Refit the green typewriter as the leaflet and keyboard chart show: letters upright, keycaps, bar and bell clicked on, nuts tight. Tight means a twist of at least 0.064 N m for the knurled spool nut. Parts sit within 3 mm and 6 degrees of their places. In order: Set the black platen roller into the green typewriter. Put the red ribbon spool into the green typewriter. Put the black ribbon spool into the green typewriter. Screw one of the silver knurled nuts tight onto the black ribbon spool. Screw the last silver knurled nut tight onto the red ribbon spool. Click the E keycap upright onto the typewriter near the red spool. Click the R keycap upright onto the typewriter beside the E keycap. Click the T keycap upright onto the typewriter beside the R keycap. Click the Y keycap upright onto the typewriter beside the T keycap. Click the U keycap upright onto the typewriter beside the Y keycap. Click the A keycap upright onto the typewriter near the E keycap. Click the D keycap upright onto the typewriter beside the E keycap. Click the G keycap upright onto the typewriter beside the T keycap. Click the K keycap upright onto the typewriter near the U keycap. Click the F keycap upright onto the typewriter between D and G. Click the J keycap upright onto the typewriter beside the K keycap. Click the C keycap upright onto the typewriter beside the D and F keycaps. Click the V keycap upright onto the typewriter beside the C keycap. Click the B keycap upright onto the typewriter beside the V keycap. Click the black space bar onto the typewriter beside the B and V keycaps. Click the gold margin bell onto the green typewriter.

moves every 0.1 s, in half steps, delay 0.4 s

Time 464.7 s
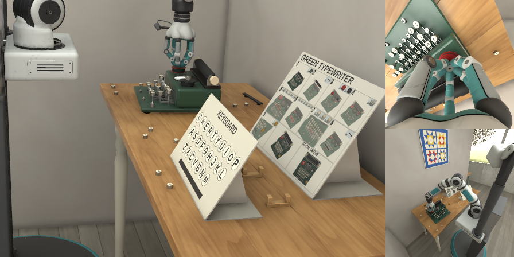C519 R495615761500600500600500506013t500485646i515496647m509511646r492512646l486496647e434492704

R499498498502602499500
R499498498502602499500
R497498499500604500500
R497498499500604500500
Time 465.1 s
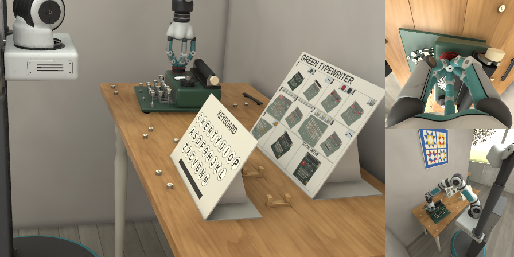C519 R495615761500600500575500434013t500485646i515496647m509512646r492512646l486496646e434492705

R497498499500604500500
R499498498500602500500
R499498498500590500500
R499498498500552500500i484502491m490491492
